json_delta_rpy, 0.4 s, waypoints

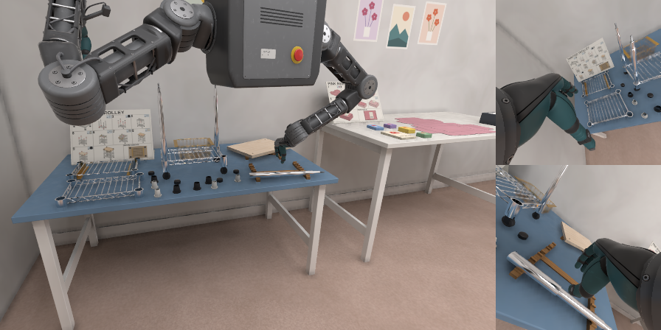R 213 -281 116, 26 -20 -95, 91 -28 31, 38, tips 15 20 124, 21 73 125, 4 73 125, -12 74 121. L 295 458 500, 0 0 -100, -100 0 0, 96, tips 15 12 123, 21 -106 124, 4 -106 125, -13 -107 122. Base. Camera -744 535 529, 78 -52 -34, -55 -84 2

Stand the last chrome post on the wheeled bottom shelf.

{"right": {"position": {"x": -11.7, "y": -26.4, "z": -6.5}, "rotation": {"roll": 6.1, "pitch": 1.8, "yaw": -4.3}, "thumb": {"thumb_x": -0.1, "thumb_y": 0.1, "thumb_z": 0.0}, "index": {"index_x": -0.1, "index_y": 0.5, "index_z": 0.0}}, "left": {"position": {"x": 0.1, "y": 0.5, "z": 0.2}, "rotation": {"roll": 0.1, "pitch": 0.0, "yaw": 0.0}}}
